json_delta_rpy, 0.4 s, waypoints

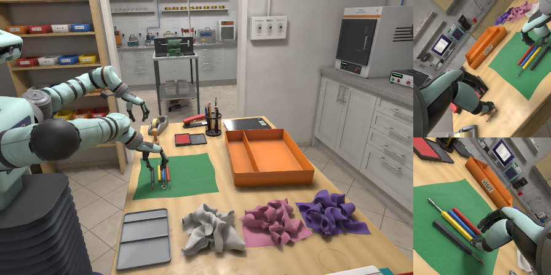R 543 -25 962, 5 0 -100, 100 5 5, 24, tips 13 21 105, 17 58 105, 3 58 105. L 475 196 1068, 3 0 -100, -100 9 -3, 27, tips 13 -19 105, 18 -59 106, 4 -59 105. Base. Camera 625 -868 1448, 11 90 -41, 99 -13 -3

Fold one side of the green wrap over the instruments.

{"right": {"position": {"x": -43.6, "y": -50.7, "z": -4.6}, "rotation": {"roll": 0.1, "pitch": 0.2, "yaw": 7.0}, "grip": 0.31, "thumb": {"thumb_x": -0.1, "thumb_y": 0.3, "thumb_z": -0.1}, "index": {"index_x": 0.0, "index_y": 0.1, "index_z": 0.0}, "middle": {"middle_x": 0.0, "middle_y": 0.1, "middle_z": 0.0}}, "left": {"position": {"x": 15.4, "y": -98.9, "z": -101.7}, "rotation": {"roll": -0.4, "pitch": -1.2, "yaw": -4.5}, "grip": 0.30, "thumb": {"thumb_x": 0.0, "thumb_y": -1.5, "thumb_z": 0.0}, "index": {"index_x": 0.0, "index_y": 1.7, "index_z": 0.0}, "middle": {"middle_x": 0.0, "middle_y": 1.8, "middle_z": 0.0}}, "base": {"forward": 0.0, "left": 0.1, "turn_left": 0.0}}
